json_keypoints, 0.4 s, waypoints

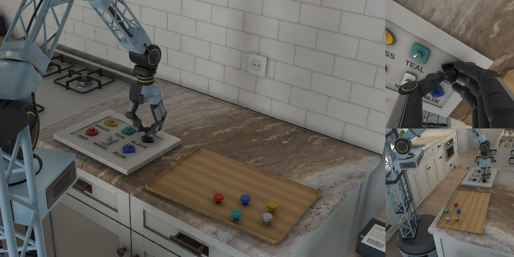R 759 -76 984, -1 -1 -100, 7 -100 0, 27, tips 0 -24 175, 30 17 177, 0 26 179, -30 17 176. Camera -864 -718 1913, 85 25 -47, 29 -96 2
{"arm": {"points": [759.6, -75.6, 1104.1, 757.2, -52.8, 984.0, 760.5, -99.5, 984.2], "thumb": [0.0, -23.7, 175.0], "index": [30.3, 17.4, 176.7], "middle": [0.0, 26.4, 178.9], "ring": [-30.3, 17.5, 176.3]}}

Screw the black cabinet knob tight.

{"arm": {"points": [760.8, -75.3, 1103.0, 771.4, -65.0, 982.8, 748.6, -87.8, 983.2], "thumb": [0.0, -16.1, 172.5], "index": [30.3, 17.2, 176.7], "middle": [0.0, 15.5, 175.9], "ring": [-30.3, 17.4, 176.4]}}
